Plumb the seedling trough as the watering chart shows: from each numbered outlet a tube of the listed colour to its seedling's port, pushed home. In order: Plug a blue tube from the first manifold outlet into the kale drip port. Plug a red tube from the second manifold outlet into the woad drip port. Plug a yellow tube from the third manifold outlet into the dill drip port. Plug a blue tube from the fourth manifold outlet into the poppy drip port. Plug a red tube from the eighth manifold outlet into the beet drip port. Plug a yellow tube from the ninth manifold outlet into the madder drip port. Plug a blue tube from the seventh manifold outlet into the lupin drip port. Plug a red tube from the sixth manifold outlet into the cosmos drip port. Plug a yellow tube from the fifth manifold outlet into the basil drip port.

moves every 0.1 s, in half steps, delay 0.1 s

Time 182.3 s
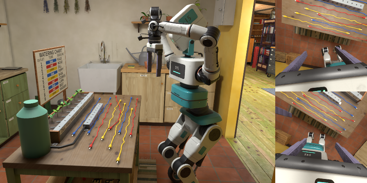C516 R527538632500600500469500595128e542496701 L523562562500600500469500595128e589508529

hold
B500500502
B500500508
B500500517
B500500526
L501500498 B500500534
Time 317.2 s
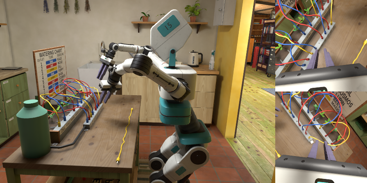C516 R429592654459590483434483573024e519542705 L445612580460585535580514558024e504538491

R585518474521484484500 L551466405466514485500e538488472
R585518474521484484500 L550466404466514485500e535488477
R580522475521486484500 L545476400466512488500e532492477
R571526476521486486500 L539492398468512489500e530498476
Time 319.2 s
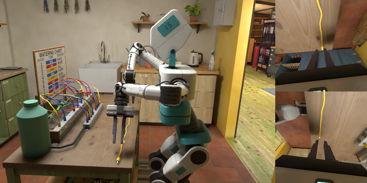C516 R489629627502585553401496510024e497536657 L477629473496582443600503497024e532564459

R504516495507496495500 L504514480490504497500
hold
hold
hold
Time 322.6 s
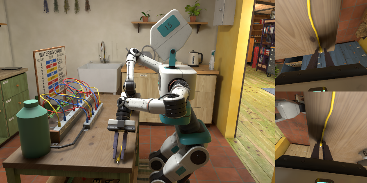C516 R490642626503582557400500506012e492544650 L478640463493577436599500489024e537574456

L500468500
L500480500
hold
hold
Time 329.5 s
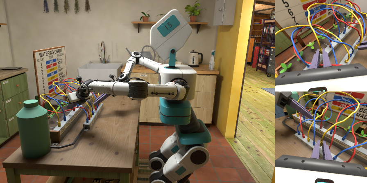C516 R427622594426555462455502589012e496555686 L398615557444563554569499573012e499565480

hold
L500498500
hold
hold
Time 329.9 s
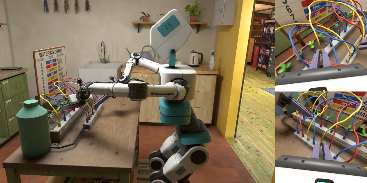C516 R427624594426555462455501589012e495556686 L398616556443563554569500573012e499565480

hold
R500510500503500500500 L500506497
R502518501 L498512496e499500502
R502518501 L498516496
R502516501 L500514500
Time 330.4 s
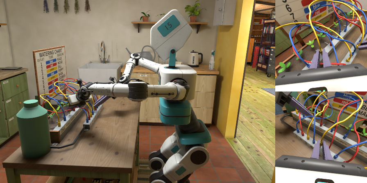C516 R427626594426556463455500589012e495557685 L398618556443563554569500573012e499565480

R500514500 L500514500
R498512499 L500514500
R500510500
L500508500500498500500
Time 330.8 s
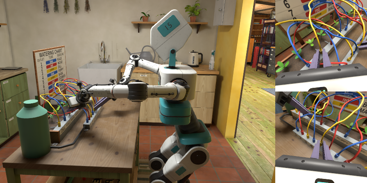C516 R427629594426555462455500589012e494560685 L398620556443562554569500573012e499566480

L500506500
hold
R500508500 L500508500
R503520503 L501520498
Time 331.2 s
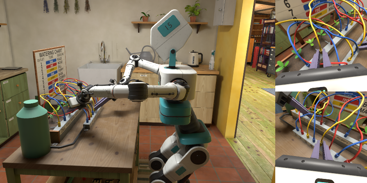C516 R427629594425555462455500589012e494560685 L398620556443562553568500573012e499566480

R505532504e495514496 L503534497
R505538504 L505540497
R505542504 L507542495
R500546503 L501546498
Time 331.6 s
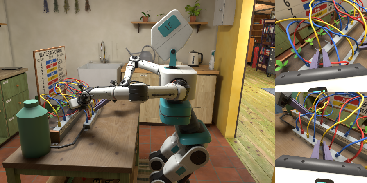C516 R427630594424553462455499589012e494563686 L398622556441560554568501573012e499568480

R497544500 L497544503
R499528502 L500528500
R500514503 L501512498
R503502503 L501502498e499486504
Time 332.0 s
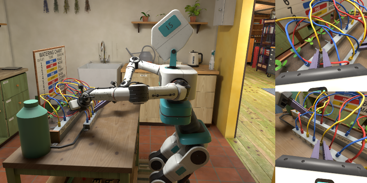C516 R427631594424552462455499589012e493564686 L398623556441560554568501573012e499569480

R503496503 L501496498e499484504
hold
R500500503 L501498498
L501500498
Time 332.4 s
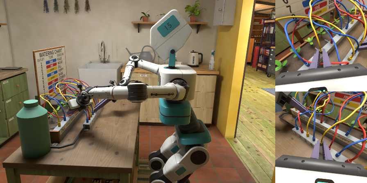C516 R427631594426556462455500589012e494561685 L398623556443562553568500573012e499567480

hold
hold
R500500503500502500512 L501500498500500500512
hold
hold
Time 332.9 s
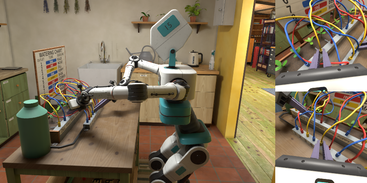C516 R427631594426555462455500589012e494562685 L398623556443562554568500573012e499567480

R502500501503500500500
hold
hold
R503496503 L504494498
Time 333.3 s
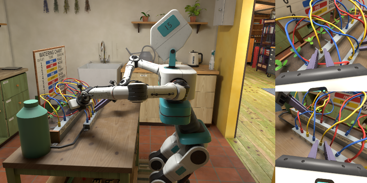C516 R427631594426556463455499589024e494561685 L398623555443562553568500573024e499567480

R511486506 L511482493
R521474509 L516462487
R526466513500502500500e517470511 L518438481498498499500
R523466513 L519418480498496499500
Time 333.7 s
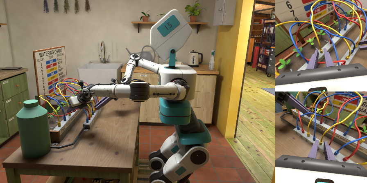C516 R430627595426556463455499589024e495559687 L400617553443563553568500573024e501565478

R521470509500502497500 L518408484500496500500e527456489
R520472511500502497503 L519410487500494500503e523456493
R520472514501504498500 L524416489500492497500
R526466519503506497506 L542436493498492496506
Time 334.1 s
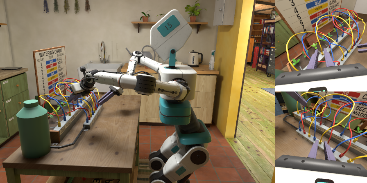C516 R435621598426557464457500590024e499553689 L405597550441563550565500576024e507557475

R531456528501508496500 L562460496498488496500
R539448537502510494504e544454525 L582482500497486497504
R543446543503510493500e552450524 L598498503497484497500e559482468
R546444545503512493504e555452527 L606508503498482496504e558488470
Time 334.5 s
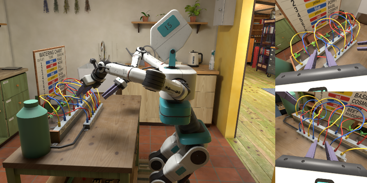C516 R444609606426560471463500593034e509543695 L423590549437565542556500583034e519550469

R547442546502514491500e557460528 L606510503499482494500e553496473
R545444547502512491500e558466527 L603508504499484494500e545500480
R543446543503512493500 L600508504498484496500e537500483
R535456536502510494500 L583508503498486496500e527498489
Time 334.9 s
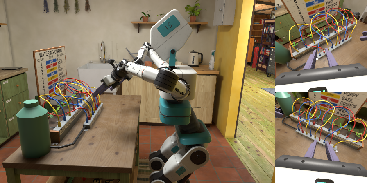C516 R453598615427564477471501596038e518537700 L443591550434567535546499589038e528550465

R525470526502508494500 L558506501498490496500
R513482516 L533506501498496496503
L514504501
hold
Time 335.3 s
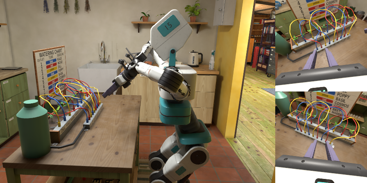C516 R458592620428567482476500597038e526534703 L454592550433568530540500592038e532550463

hold
hold
hold
hold
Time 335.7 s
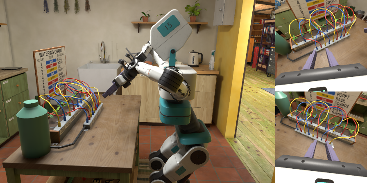C516 R458592620428567482476500597038e526533703 L454592550433568530540500591041e532550463

hold
hold
hold
hold
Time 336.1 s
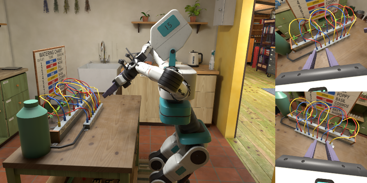C516 R458592620428567482476500597038e526533703 L454592551433568530540500591041e532550463

hold
hold
hold
hold
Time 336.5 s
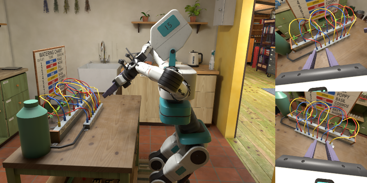C516 R458592620428567482476500597038e526533703 L454592551433568530540500591041e532550463

done
